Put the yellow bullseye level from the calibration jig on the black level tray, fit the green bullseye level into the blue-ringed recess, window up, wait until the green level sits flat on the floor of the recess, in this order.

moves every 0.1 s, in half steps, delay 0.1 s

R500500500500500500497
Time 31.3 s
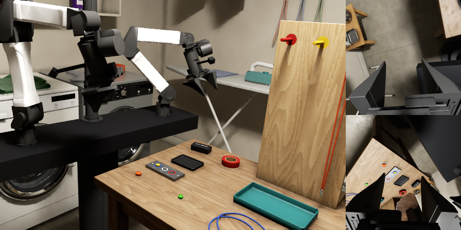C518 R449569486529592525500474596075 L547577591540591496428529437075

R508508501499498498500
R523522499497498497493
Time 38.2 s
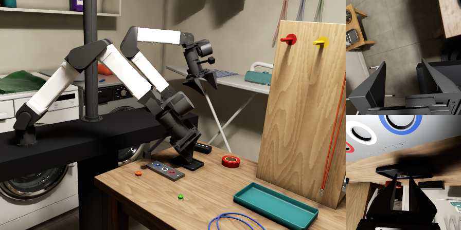C518 R524617502567572521467503595026 L547577591540591496428529437075

R505432465499504498500
R501436432497510500500
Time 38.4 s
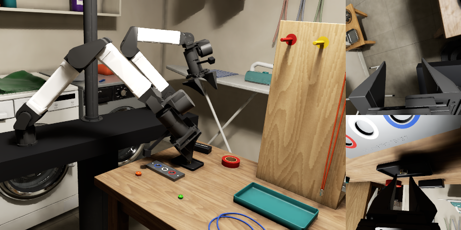C518 R524615501566572520468502595026 L547577591540591496428529437075

R497452403497516503500
R491480386498522510500
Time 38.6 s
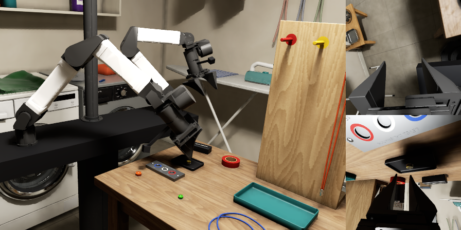C518 R524611496565574518471503596026 L547577591540591496428529437075

R485500382499524514500
R485506379497526515500
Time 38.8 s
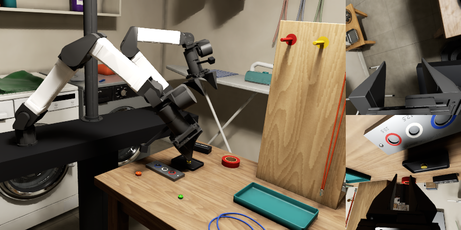C518 R522609485564576513478502597026 L547577591540591496428529437075

R485512379498526517500
R480518379498526520500
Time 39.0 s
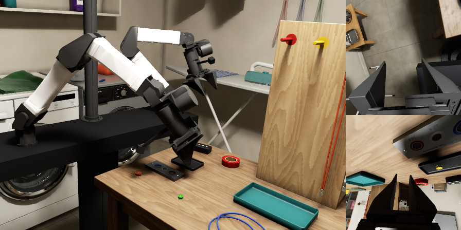C518 R521608477562578509484502599026 L547577591540591496428529437075

R475524380498526520500
R475526396498522517500
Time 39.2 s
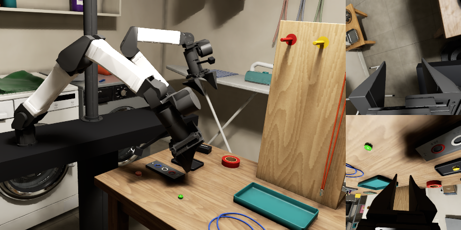C518 R520609462558581501495502600026 L547577591540591496428529437075

R482528416499518514500
R488530448499512511500
